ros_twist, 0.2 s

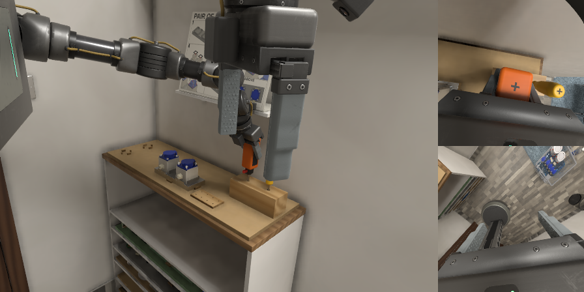R 442 -396 467, 0 0 -100, 0 -100 0, 110. L 750 210 187, 46 21 -86, 42 -91 0, 42. Base. Camera 316 -661 570, 32 88 -35, 95 -32 5

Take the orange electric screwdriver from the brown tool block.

right_twist: {linear: {x: 0.000, y: 0.000, z: 0.000}, angular: {x: 0.00, y: 0.00, z: 0.00}}
right_gripper: {position: 0.110}
left_twist: {linear: {x: -0.013, y: -0.011, z: 0.089}, angular: {x: 0.06, y: -0.08, z: -0.23}}
left_gripper: {position: 0.032}
cmd_vel: {linear: {x: 0.000, y: 0.000}, angular: {z: 0.00}}
